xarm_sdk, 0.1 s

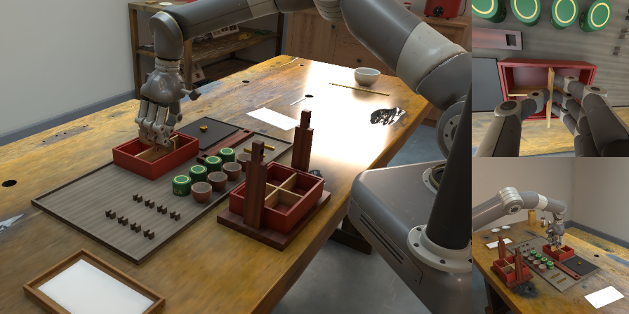R 623 436 85, -3 13 -99, -63 76 12, 0, tips 0 -11 175, 30 10 178, 0 10 177, -30 10 178. Base. Camera -400 562 567, 84 -27 -47, -29 -96 4
arm.set_servo_cartesian([623.0, 435.7, 84.7, 172.9, 3.3, -140.6])
arm.set_gripper_position(0)
arm.move_thumb(0.0, -11.4, 175.0)
arm.move_index(30.3, 10.4, 178.0)
arm.move_middle(0.0, 10.4, 177.3)
arm.move_ring(-30.3, 10.1, 178.3)
base.move(0.0, 0.0, 0.0)

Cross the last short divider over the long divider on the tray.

arm.set_servo_cartesian([622.1, 436.1, 71.5, 172.9, 3.3, -140.6])
arm.set_gripper_position(1)
arm.move_thumb(0.0, 15.7, 160.0)
arm.move_index(30.3, -7.3, 169.8)
arm.move_middle(0.0, -5.1, 169.9)
arm.move_ring(-30.3, -8.1, 170.1)
